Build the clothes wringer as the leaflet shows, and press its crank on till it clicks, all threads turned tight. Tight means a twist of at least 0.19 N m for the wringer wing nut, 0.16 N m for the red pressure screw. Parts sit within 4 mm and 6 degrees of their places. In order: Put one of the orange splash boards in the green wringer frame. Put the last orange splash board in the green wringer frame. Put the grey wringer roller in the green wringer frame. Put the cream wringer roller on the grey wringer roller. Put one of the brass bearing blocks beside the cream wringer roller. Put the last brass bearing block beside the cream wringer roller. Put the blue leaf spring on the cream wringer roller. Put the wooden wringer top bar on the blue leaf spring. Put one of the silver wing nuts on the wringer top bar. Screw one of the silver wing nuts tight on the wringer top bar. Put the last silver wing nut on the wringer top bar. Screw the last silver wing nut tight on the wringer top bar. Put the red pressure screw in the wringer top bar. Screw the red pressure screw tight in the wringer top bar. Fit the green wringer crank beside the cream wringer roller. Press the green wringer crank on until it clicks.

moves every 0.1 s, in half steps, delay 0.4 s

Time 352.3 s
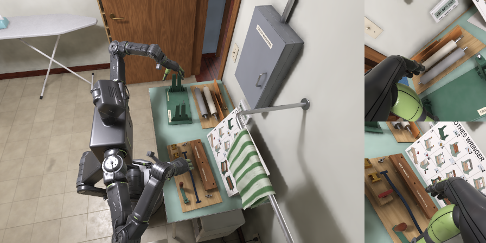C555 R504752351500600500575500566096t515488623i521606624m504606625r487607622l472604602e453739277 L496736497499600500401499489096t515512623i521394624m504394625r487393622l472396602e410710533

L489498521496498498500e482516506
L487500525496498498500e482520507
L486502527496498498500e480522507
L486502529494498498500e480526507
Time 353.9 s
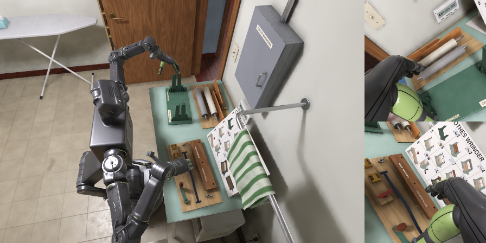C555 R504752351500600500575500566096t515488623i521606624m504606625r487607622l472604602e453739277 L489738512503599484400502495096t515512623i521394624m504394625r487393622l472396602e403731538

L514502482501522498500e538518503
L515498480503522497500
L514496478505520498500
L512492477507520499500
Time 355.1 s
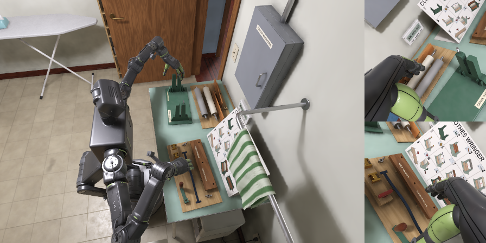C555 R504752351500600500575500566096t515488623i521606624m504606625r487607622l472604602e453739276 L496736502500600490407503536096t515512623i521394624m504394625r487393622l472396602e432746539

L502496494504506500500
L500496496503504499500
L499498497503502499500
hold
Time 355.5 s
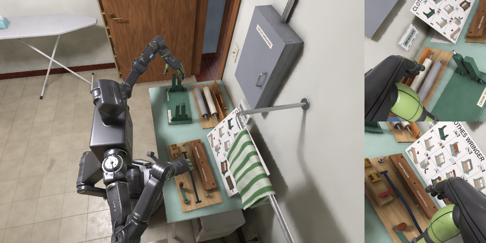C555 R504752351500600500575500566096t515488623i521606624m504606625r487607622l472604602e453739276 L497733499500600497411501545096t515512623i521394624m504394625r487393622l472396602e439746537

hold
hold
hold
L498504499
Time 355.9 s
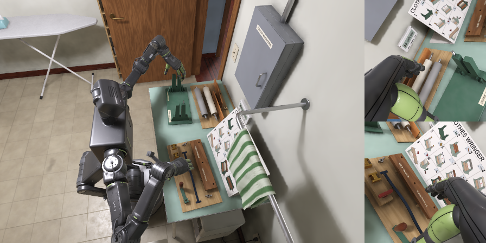C555 R504752351500600500575500566096t515488623i521606624m504606625r487607622l472604602e453739276 L497732498500600500412500548096t515512623i521394624m504394625r487393622l472396602e442745536

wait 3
L500512526500492500500e465494511
L501522553500484500500e438492517
L502530577500478500500
L503536590500474500500
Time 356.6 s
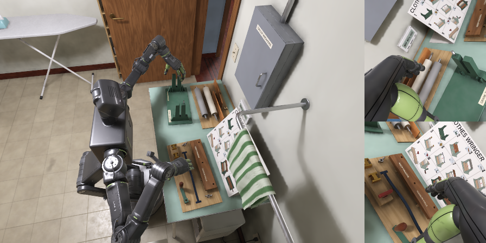C555 R504752351500600500575500566096t515488623i521606624m504606625r487607622l472604602e453739276 L497732498500600500412500547096t515512623i521394624m504394625r487393622l472396602e441745536

L504540602500470500500
L504540608501468498500
L504542608501468498500
L504546608501468498500
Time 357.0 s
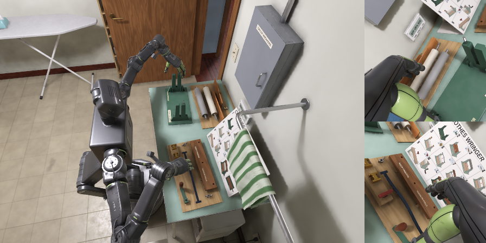C555 R504752351500600500575500566096t515488623i521606624m504606625r487607622l472604602e453739276 L498737510500600500407500536096t515512623i521394624m504394625r487393622l472396602e431744539

L505556600503470499500
L504568593502472501500
L503580586500474500500
L505584580501476498500
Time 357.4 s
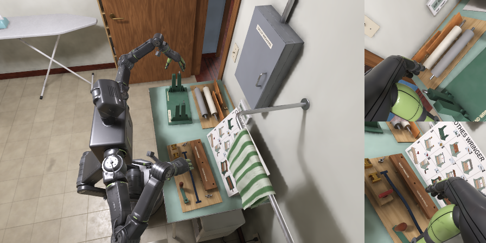C555 R504752351500600500575500566096t515488623i521606624m504606625r487607622l472604602e453739276 L499745531500600499401500516096t515512623i521394624m504394625r487393622l472396602e416742540

L504584578503476499500
L504580573502478501500
L503572564500480500500
L504560552501484498500
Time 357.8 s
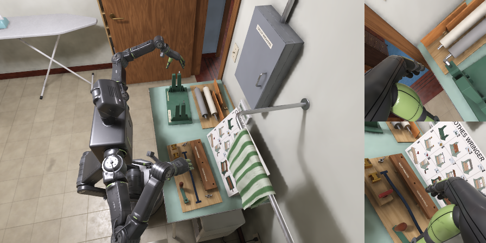C555 R504752351500600500575500566096t515488623i521606624m504606625r487607622l472604602e453739276 L500761553500600499400500493096t515512623i521394624m504394625r487393622l472396602e407737540

L503536529501490498500
hold
hold
hold
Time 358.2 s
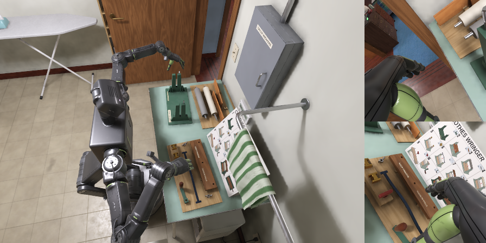C555 R504752351500600500575500566096t515488623i521606624m504606625r487607622l472604602e453739276 L501777569500600499403500477096t515512623i521394624m504394625r487393622l472396602e406737540

hold
hold
hold
L501500498
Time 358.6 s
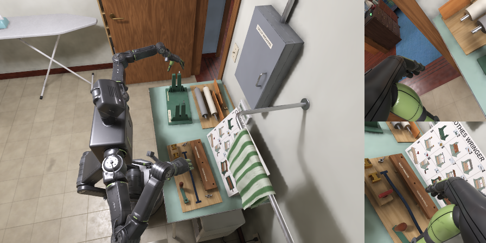C555 R504752351500600500575500566096t515488623i521606624m504606625r487607622l472604602e453739276 L501780571501600500403501475096t515512623i521394624m504394625r487393622l472396602e407737540

hold
L501500498
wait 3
Li501500500r500508501l500501501
Li502500500m501500500r500538496l502520507
Li502500500m502500500r502563471l505552498
Lr502552451l507562471
Lr502525452l505540452
Lr501504474l502512464
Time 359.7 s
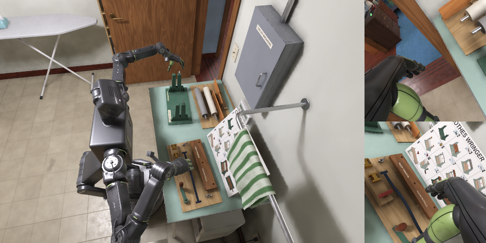C555 R504752351500600500575500566096t515488623i521606624m504606625r487607622l472604602e453739276 L501779571501600500403501475096t515512623i521394624m504394625r488395622l472396602e407737540

Ll500499483
hold
R500498500 L500498500r500500498
R500484500e502484501 L500484500l500500499e502486501
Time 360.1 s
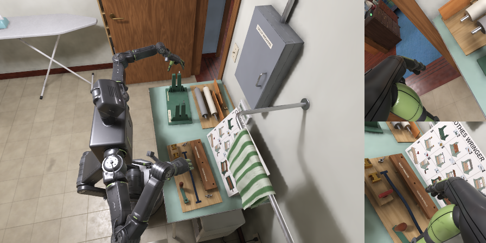C555 R504752351500600500575500566096t515488623i521606624m504606625r487607622l472604602e453739276 L501779571501600500403501475096t515512623i523394624m506394625r489460576l479462577e407737540

R501468498e500466500 L500466500r500500499e500468500
R501454498e502456501 L500454500e500458500
R498452499e506458502 L499452497e502460501
R498458499e504462502 L499458497e502462501
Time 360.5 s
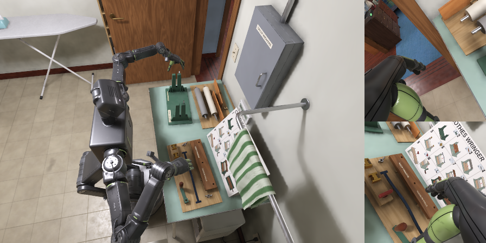C555 R504751351500600500575500566096t515488623i521606624m504606625r487607622l472604602e453739276 L501779571501600500403501475096t515512623i523394624m506394625r490460567l478461561e407737540

R500466500e500464500 L500466500e502464501
R500468500e498464499 L500466500e500464500
R500476500e494466498 L500474500e500464500
R499490497e493478497 Le498474499
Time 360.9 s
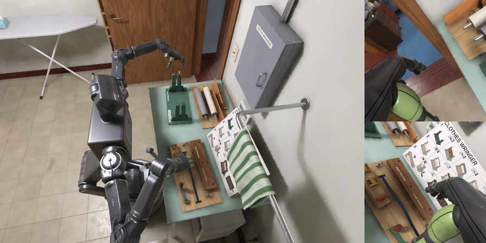C555 R504743351500600500575500566096t515488623i521606624m504606625r487607622l472604602e454730277 L502771571501600500403501475096t515512623i523394624m506394625r490460566l478461560e407730540

hold
hold
hold
R500500500
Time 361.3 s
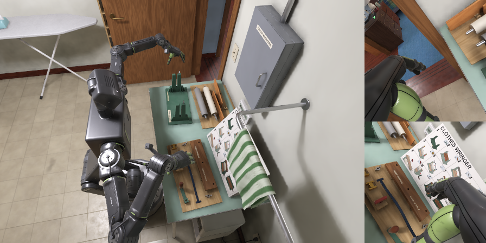C555 R504735351500600500575500566096t515488623i521606624m504606625r487607622l472604602e453723277 L502763571501600500403501475096t515512623i523394624m506394625r490460566l478461560e407722540

B500500499
B500499491
B500497477
B500496461
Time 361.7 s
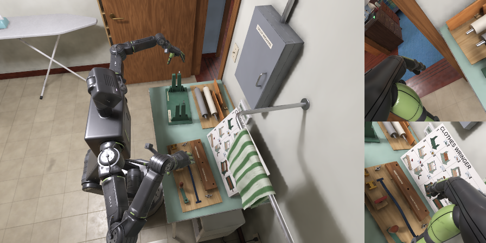C555 R504735351500600500575500566096t515488623i521606624m504606625r487607622l472604602e453722276 L501762571501600500403501475096t515512623i523394624m506394625r490460566l478461560e407721540

B499495448
B499493438
L499500497 B499492431
B499492428
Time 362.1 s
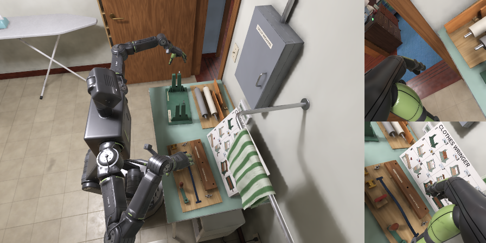C555 R503735349500600500576500565096t515488623i521606624m504606625r487607622l472604602e449722275 L504762569501600500403501476096t515512623i523394624m506394625r490460566l478461560e411721539

B499492429
B499493433
B499494441
B499495450
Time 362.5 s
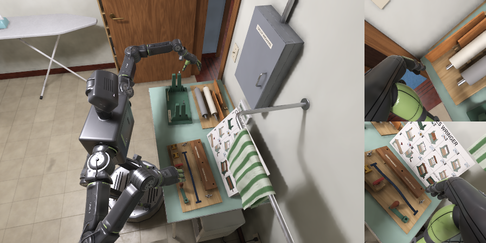C555 R493734333500600500586500552096t515488623i521606624m504606625r487607622l472604602e425722268 L530762550501600499400501492096t515512623i523394624m506394625r490460566l478461560e435721535

B500496464
B500498479
hold
hold
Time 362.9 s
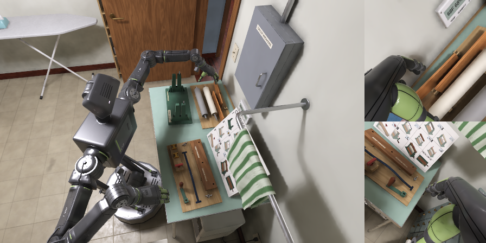C555 R474735312500600500595500531096t515488623i521606624m504606625r487607622l472604602e397722265 L559762515501600500401501515096t515512623i523394624m506394625r490460566l478461560e460721524

hold
hold
hold
L510518522500492500500t500491501i500513501m500509500
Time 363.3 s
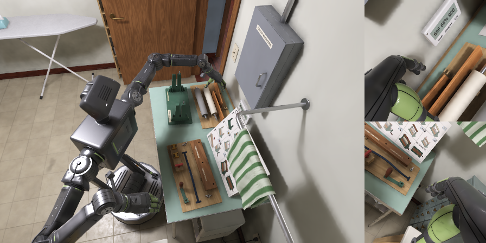C555 R467735307500600500597500524096t515488623i521606624m504606625r487607622l472604602e387722265 L567762503500600500403501523096t515512623i523394624m506394625r490460566l478461560e469721519

L522536546500484500500t500488501i500515501m500512500
L532550563500478500500t500486501i501513500m500512500
L538558575500476500500t500488500i501511500m500512500
L539560577500474500500t500488500i500512500m500512500
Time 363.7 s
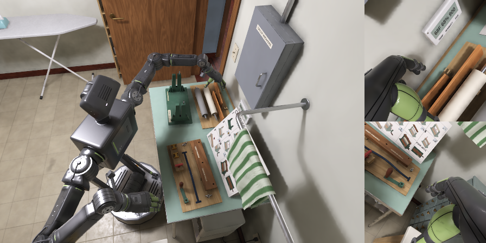C555 R467735307500600500597500524096t515488623i521606624m504606625r487607622l472604602e387722265 L567762504501600499403501522096t515512623i523394624m506394625r490460566l478461560e469721520

L536558574502474501500t500488500i500512500m500512500
L530548563503478499500t500488500i500512500m500512500
L525538550503482499500t500490500i500512500m500512500
L514520528t500491500i500505500m500512500
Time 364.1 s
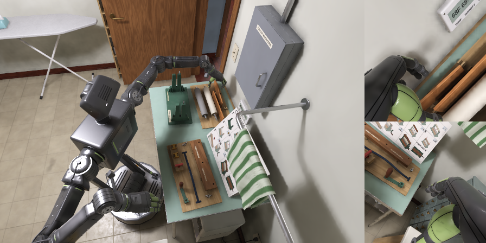C555 R467735307500600500597500524096t515488623i521606624m504606625r487607622l472604602e387722265 L572770514500600499401500510075t515499624i524410625m506407625r490460566l478461560e474726518

Lt500491500i500505500m500505500
Lt500497500i500503500m500505500
Lt500496500
L498502499t500495499i499503499m500504499l501500499
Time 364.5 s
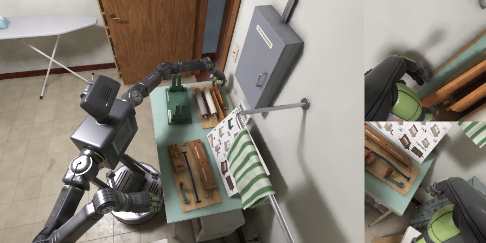C555 R467735307500600500597500524096t515488623i521606624m504606625r487607622l472604602e387722265 L580782530500600499400500491041t515482624i524428626m506424625r490460566l478461560e483735512

Lt502480494i499510497m500509496r500500498l501500498
L499514497t501493498i500504499m500504499r500500499l500500499
L500534496t499505501i501497501m501498501r500500501l500500501
L501546494r500500501l500500501
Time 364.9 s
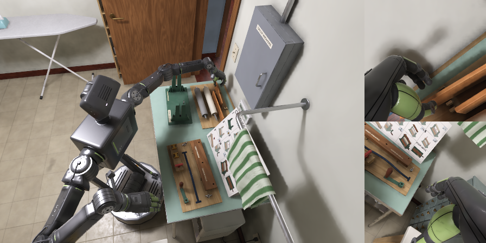C555 R467735307500600500597500524096t515488623i521606624m504606625r487607622l472604602e387722265 L581783531500600500400500490028t515475625i524433626m506432625r490460566l478461560e484736511

L499546497t499507502i500496501
L500532500
L500514500
hold
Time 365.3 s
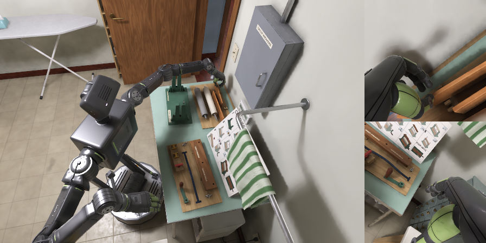C555 R467735307500600500597500524096t515488623i521606624m504606625r487607622l472604602e387722265 L581785531500600500400500490010t516463622i523439624m506438623r490460565l479461559e484737511

L498502499
Lt500495500i500505500m500504500
hold
L498500499t500495500i500505500m500504500
